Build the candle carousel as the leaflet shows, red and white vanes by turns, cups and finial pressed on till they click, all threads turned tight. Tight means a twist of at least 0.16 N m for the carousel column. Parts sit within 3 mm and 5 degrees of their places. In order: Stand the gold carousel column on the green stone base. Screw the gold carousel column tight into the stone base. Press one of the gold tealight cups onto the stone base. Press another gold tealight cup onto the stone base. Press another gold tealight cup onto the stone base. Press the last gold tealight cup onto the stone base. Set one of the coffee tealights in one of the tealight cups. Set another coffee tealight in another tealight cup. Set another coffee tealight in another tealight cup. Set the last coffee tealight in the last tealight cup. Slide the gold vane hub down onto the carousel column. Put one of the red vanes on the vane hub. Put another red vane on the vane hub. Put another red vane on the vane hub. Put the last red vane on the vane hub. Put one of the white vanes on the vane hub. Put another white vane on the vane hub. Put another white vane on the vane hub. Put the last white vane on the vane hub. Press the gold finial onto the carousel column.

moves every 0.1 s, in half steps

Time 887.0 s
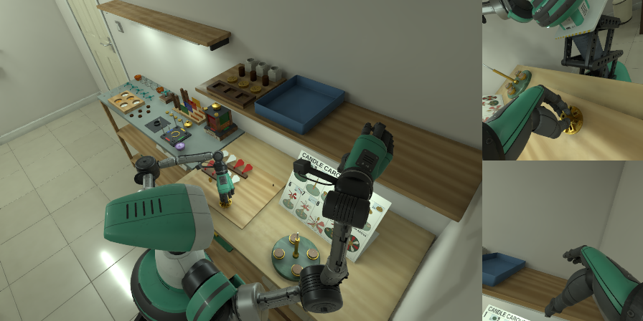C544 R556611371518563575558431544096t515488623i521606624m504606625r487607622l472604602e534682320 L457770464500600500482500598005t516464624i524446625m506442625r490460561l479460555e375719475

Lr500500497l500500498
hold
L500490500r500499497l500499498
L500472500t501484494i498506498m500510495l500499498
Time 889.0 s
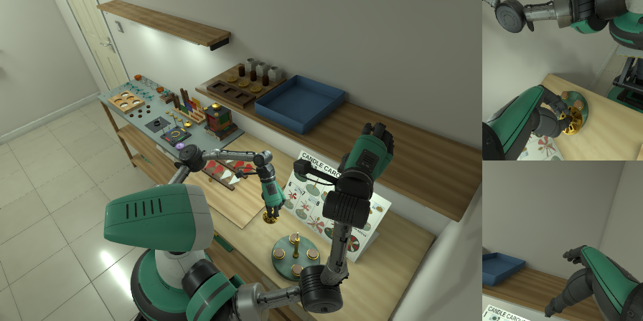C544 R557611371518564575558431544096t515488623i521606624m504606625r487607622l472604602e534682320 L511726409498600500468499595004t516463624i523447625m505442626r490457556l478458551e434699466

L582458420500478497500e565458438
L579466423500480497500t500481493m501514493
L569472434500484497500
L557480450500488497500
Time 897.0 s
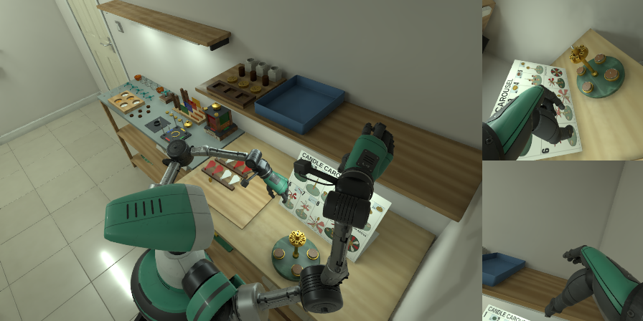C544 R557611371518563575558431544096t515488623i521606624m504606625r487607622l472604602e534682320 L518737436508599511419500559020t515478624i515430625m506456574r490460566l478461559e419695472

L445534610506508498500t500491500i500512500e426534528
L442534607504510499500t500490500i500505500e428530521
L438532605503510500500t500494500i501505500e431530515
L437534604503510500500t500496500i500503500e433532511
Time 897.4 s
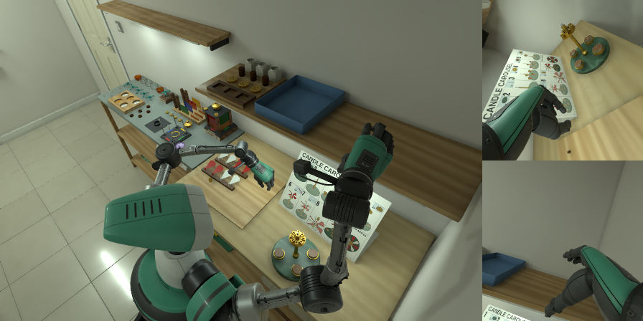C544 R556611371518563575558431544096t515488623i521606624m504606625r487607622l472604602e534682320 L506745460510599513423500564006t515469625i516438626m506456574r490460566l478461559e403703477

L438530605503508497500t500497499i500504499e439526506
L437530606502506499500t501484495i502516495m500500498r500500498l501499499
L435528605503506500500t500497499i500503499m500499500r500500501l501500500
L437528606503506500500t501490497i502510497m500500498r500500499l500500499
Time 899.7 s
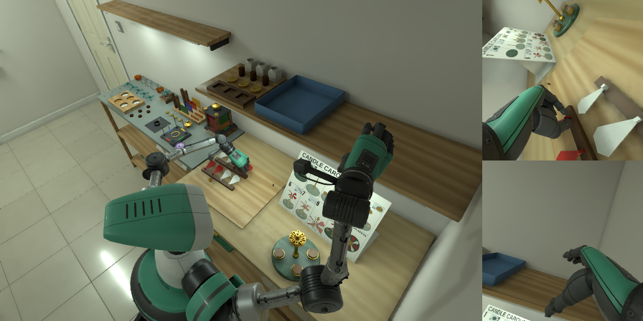C544 R556611371518564575558431544096t515488623i521606624m504606625r487607622l472604602e534682319 L480770508514598516427500569002t515466624i516441625m506456574r490460566l479461560e386716478

hold
L500498500
hold
L500500500
hold
Lt499495500i500504500
hold
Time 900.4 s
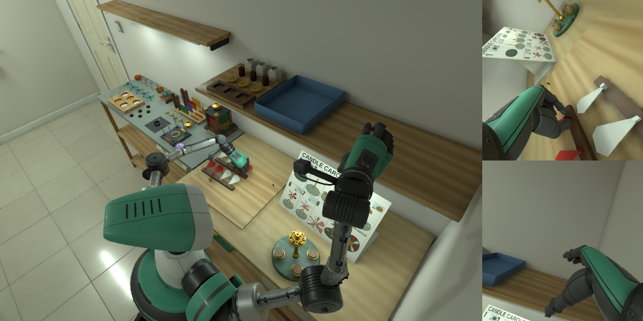C544 R556611371518563575558431544096t515488623i521606624m504606625r487607622l472604602e534682319 L480770508514598516427500569001t515465624i516442625m506456574r490460566l479461560e386716478

Lt500495500
Lt500495500i500504500
Lt500501500
Lt501496499i501504499m500500499l500500499
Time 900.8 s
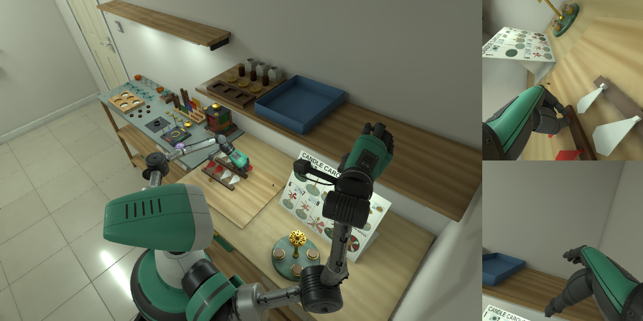C544 R556611371518563575558431544096t515488623i521606624m504606625r487607622l472604602e534682319 L480770508514598516427500569000t515461625i516445626m506456574r490460566l479461560e386716478

Lt501494498i501505498m500500497r500500497l501500497
Lt501491498i501505498
Li501506498m500500497r500500497
Lt500493498m500500497r500500497l500500498
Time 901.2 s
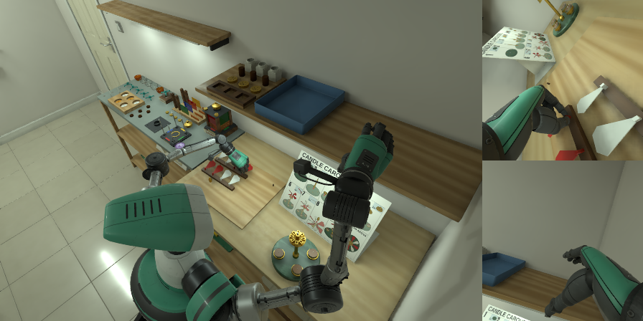C544 R556611371518564575558431544096t515488623i521606624m504606625r487607622l472604602e534682319 L480770508514598516427500569000t515460625i516446626m506456571r490460563l479461557e386716478

Lm500500497l500500498
Lm500500497r500499497l500499498
hold
L500490500
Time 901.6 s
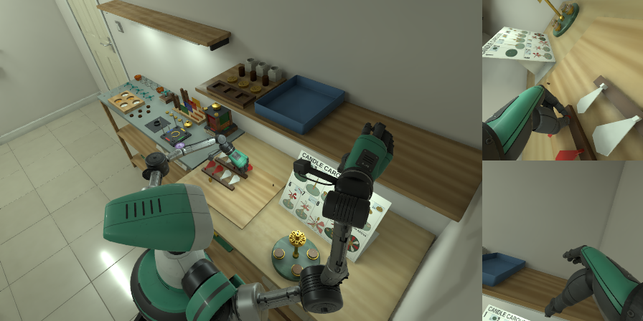C544 R556611371518563575558431544096t515488623i521606624m504606625r487607622l472604602e534682319 L480770508514598516427500569000t515460625i516445626m506456567r490459560l479460554e386716478

L500472500
L503462492
L510464478499502498500
L523468453499508498500e503484500
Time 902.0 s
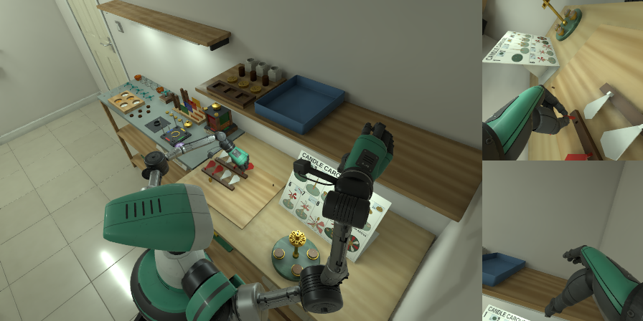C544 R556611371518563575558431544096t515488623i521606624m504606625r487607622l472604602e534682319 L481763505515598515428500570000t514460625i516445626m506456567r490459560l479460554e386715478

L540466422502512499500e506482500
L552464398502516499500e518486503
L554464389502520499500e523488501
L554460389500524497500e534486502
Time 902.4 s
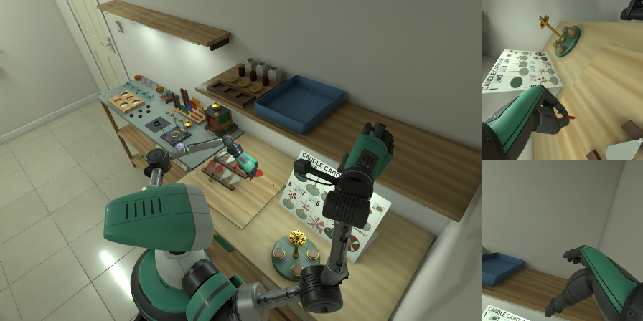C544 R556611371518564575558431544096t515488623i521606624m504606625r487607622l472604602e534682320 L492755483518597515438500578000t514460624i516445626m506456567r490459560l479460554e389711478

L553458387500526497500e544484501
L553458387500528497500e551486500
L553456387502528496500t502494498m500500499r500499499l500499499e557484498
L551456386502526496500e564480494
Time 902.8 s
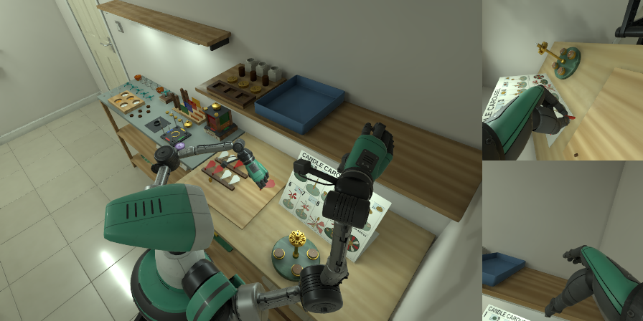C544 R556611371518564575558431544096t515488623i521606624m504606625r487607622l472604602e534682320 L503746459523597511455500589000t515460624i516445626m506456567r490458559l478459554e400708478

L553454387500520497500e563474490
L551454388500514497500e569470485
L550456387500508497500e566474482
L553454387500502494500e567468476
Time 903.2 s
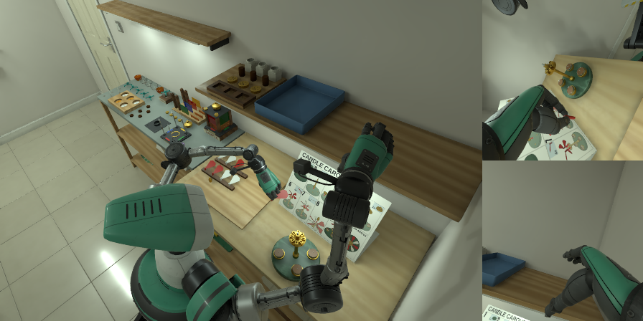C544 R556611371518563575558431544096t515488623i521606624m504606625r487607622l472604602e534682320 L514737435525596510463500593000t515460624i517445626m506456566r490458559l478459553e415702475

L554460386500496494500e567466470
L554462386500494494500e572458461
L556462384500492497500
L558466387500492497500
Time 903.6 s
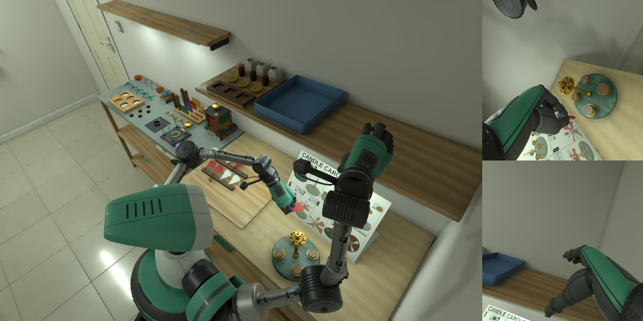C544 R556611371518564575558431544096t515488623i521606624m504606625r487607622l472604602e534682320 L526729410527596512459500591000t515460624i517445626m506456566r490458559l478459553e430693467

L558470390500494494500e572468439
L551478404e563472439
L540484425500502497500e550484448
L526496451500504497500e532496467
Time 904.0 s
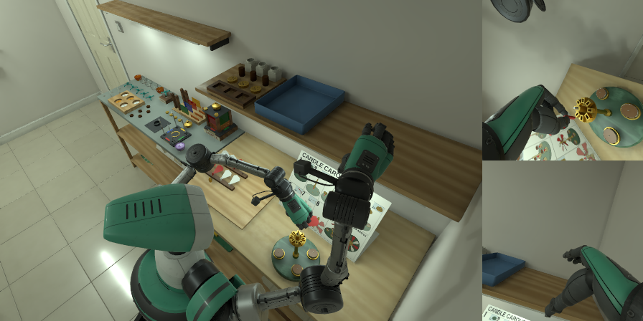C544 R557611371518563575558431544096t515488623i521606624m504606625r487607622l472604602e534682320 L536725391528595513458500591000t515460624i517445626m506456566r490458559l478459553e444688454

L513508478
L505514496
hold
hold
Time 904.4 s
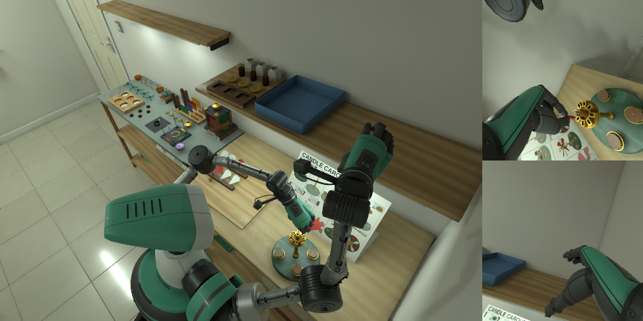C544 R556611371518564575558431544096t515488623i521606624m504606625r487607622l472604602e534682320 L537727390529595513459501591000t515460624i517445626m506456566r490458559l478459553e446689452

hold
hold
hold
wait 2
L500506503495484497500
